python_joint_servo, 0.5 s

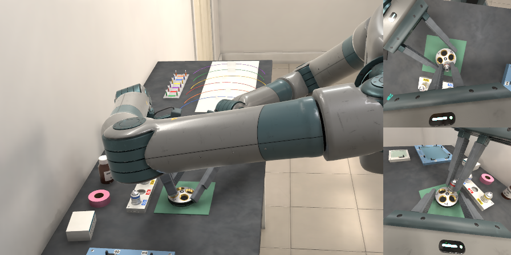R joints 42 41 -66 114 -117 36 -10, 560 -1 875, 29 80 -53, 94 -34 0, 75. L joints 83 20 -96 88 -82 78 -85, 584 19 900, -21 -15 -97, -49 87 -3, 22. Torso joints 743. Base. Camera 85 1085 1650, 33 -83 -45, -94 -34 -7
right.servo_j([0.729, 0.712, -1.151, 1.983, -2.046, 0.634, -0.182])
right.gripper.move(0.075)
left.servo_j([1.446, 0.351, -1.667, 1.528, -1.426, 1.364, -1.488])
left.gripper.move(0.022)
torso.move(0.743)
base.move(0.000, 0.000, 0.000)

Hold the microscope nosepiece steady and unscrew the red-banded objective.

right.servo_j([0.725, 0.712, -1.153, 1.979, -2.046, 0.629, -0.187])
right.gripper.move(0.068)
left.servo_j([1.481, 0.346, -1.728, 1.525, -1.388, 1.318, -0.217])
left.gripper.move(0.015)
torso.move(0.746)
